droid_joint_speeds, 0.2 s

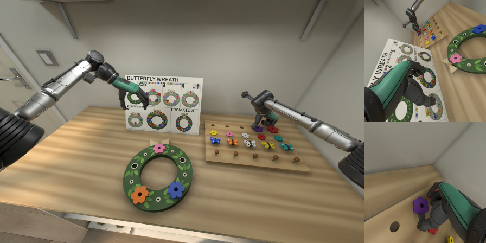R joints 80 37 -76 58 39 -82 88, 665 -385 40, 1 0 -100, 43 -90 0, 34, tips 15 13 111, 15 80 111, 6 43 74, -9 41 66, -21 39 60. L joints 88 37 -60 50 103 -91 -69, 620 251 178, 0 0 -100, -14 99 0, 78, tips 15 0 124, 21 -93 125, 4 -93 125, -12 -93 122, -27 -91 108. Torso joints 239. Base. Head 3 32. Camera 147 5 481, 78 4 -63, 5 -100 -1

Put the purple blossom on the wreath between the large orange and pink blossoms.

[-0.13, -0.02, 0.00, -0.03, -0.07, 0.13, 0.10, 0.67, 0.005, 0.012, -0.017, 0.005, -0.010, -0.020, 0.000, 0.000, 0.000, 0.000, 0.000, 0.000, 0.000, 0.000, 0.000, 0.00, 0.00, 0.00, 0.00, 0.00, 0.00, 0.00, 0.19, 0.000, 0.000, 0.000, 0.000, 0.000, 0.000, 0.000, 0.000, 0.000, 0.000, 0.000, 0.000, 0.000, 0.000, 0.000, 0.000, 0.000, 0.000, 0.00, 0.00, 0.00]
